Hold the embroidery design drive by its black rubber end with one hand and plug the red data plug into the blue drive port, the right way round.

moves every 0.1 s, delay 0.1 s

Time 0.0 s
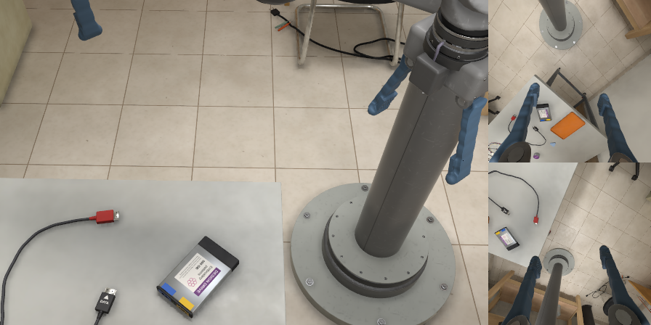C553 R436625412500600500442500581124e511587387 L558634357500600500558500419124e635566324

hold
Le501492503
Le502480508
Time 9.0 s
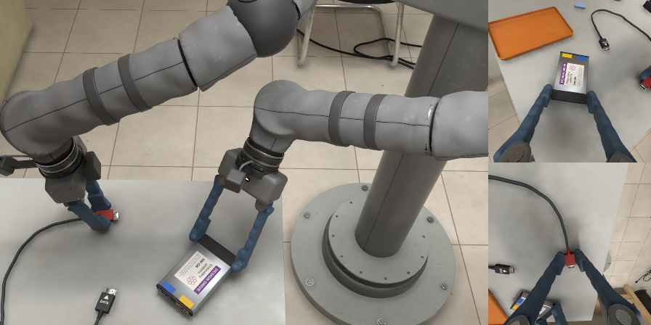C553 R440696365514599501485501599020e507608389 L491693347462579452421499562074e589611348

R500479496485502490500 L499465514526499512500
R501482496482503489500 L498468515530499514500
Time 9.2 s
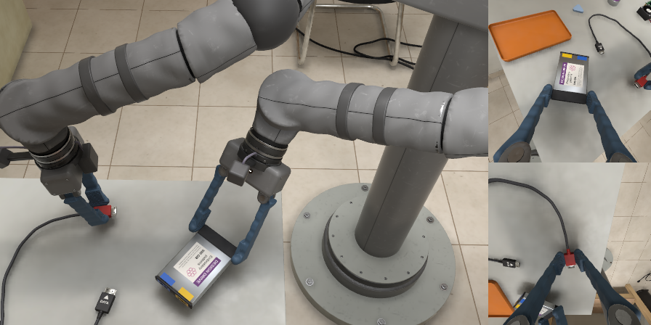C553 R440692364517598495486507599020e505604390 L491687349458582460422490561074e594610343

R501486495481504488500 L498473516533499515500
R502489495481504488500 L498476516534500516500
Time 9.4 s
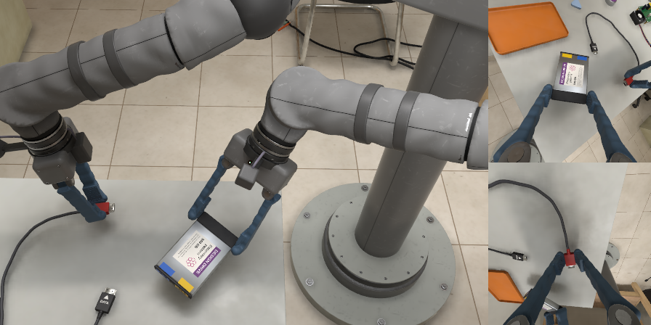C553 R440689364523596485489518598020e502601392 L491682352452584475422473557074e600612338

R502491495481503488500 L498479516534500516500
R502492496480503488500 L497481516534499516500
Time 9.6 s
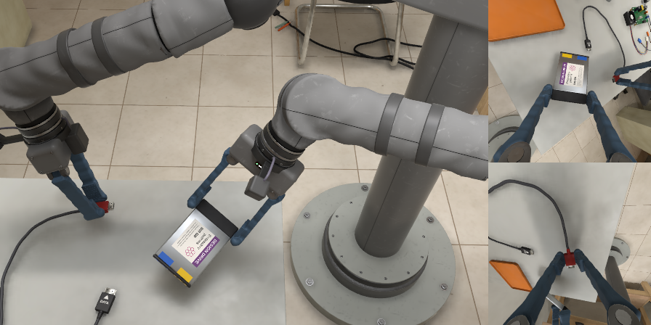C553 R440688363529592475492529596020e498600395 L491678355445583491425456550074e607618334

R502492496480503488500 L497483516534499516500
R502493496480504488500 L497485516534499516500
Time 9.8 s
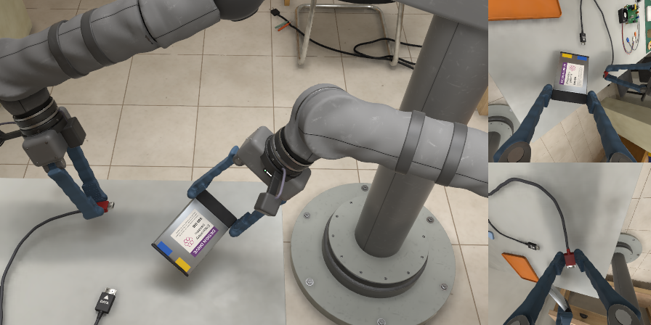C553 R441687362533588467495537593020e496599396 L490676357440580502428445543074e610621334

R503493496481504488500 L497486515534499516500
R503494496481504488500 L497487514534499516500
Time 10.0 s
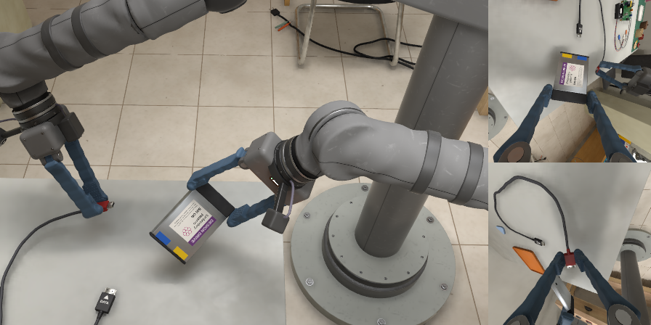C553 R441685361540580454501549587020e490599401 L490673360432570520435429528074e618632334

R504494496480503488500 L496488513534499516500
R504495497480503488500e480513523 L496489513534499516500
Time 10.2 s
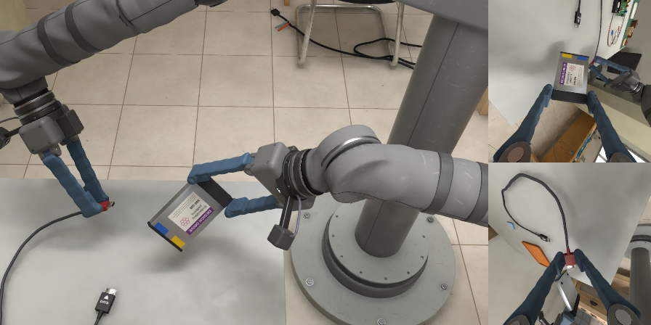C553 R442684361543572445507558581020e486599405 L489671363426559532441420513074e621640336

R505494497480503488500e483517521 L495490513533498516500
R506494498481504488500e486520519 L494491512533498516500
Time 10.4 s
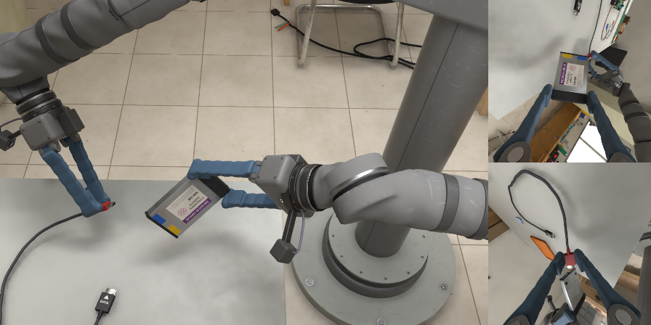C553 R443683360547562437512566574020e483602408 L488669365422546542448414496074e623648340

R508494499481504488500e488519517 L493492511532498516500
R509494499482503489500e491518515 L493494509531499515500
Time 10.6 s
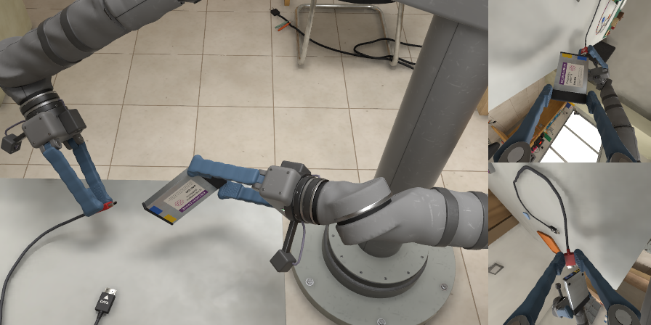C553 R444682360550552430518573566020e481605411 L487667367418530549456412480074e624655347

R510493500484503490500e494515510 L492497507528499513500
R511493501487502492500e498510505 L491498505523499510500
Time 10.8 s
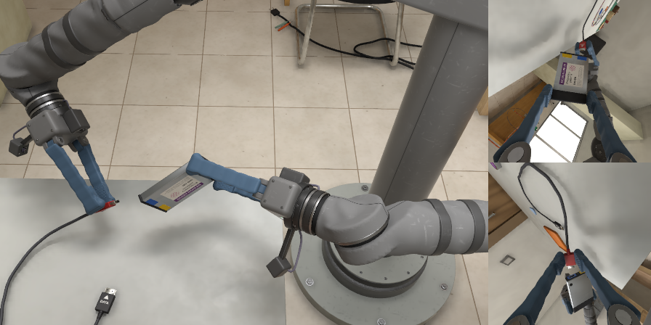C553 R445682360551541424524577558020e480607413 L486667368416514552463414465074e622661354

R512493502491502495500 L490501504515499507500
R512494503 L490502502
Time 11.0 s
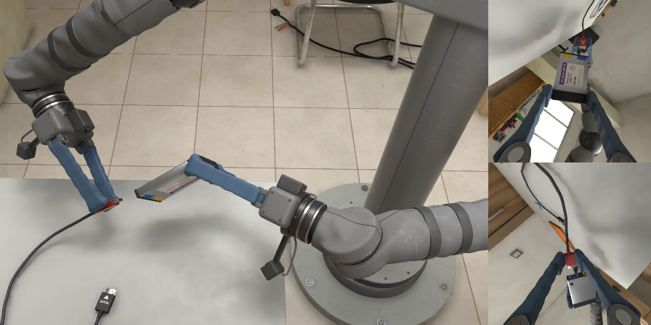C553 R447680360551533421528580552020e480608413 L485666369415503553468417454074e620663358

R509495502498500499500
L496501500
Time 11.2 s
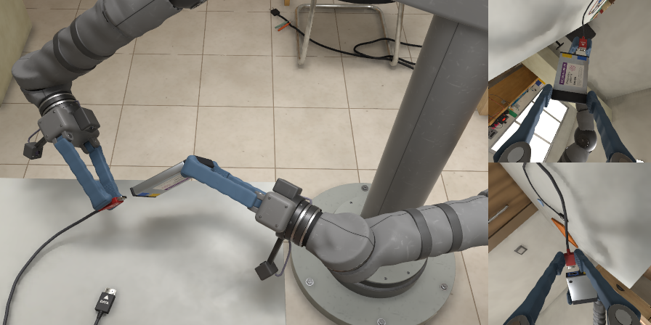C553 R449679360551531420530581550020e481607412 L483667370415499553470419450074e618663360

R502499500
hold
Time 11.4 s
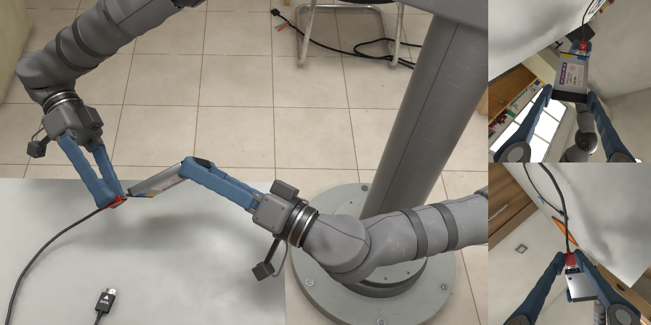C553 R450679360552530420530581550020e481607412 L483667370415499553470419450074e618663360

hold
hold
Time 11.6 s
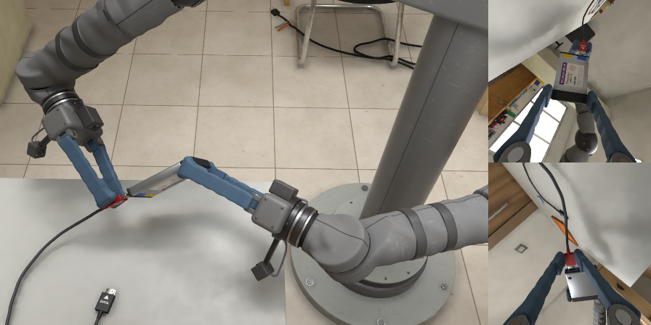C553 R450679360552530420530581550020e481607412 L482667370415499553470419450074e618663360

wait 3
R503500500499500500500
R505499500
R506498500499499500500
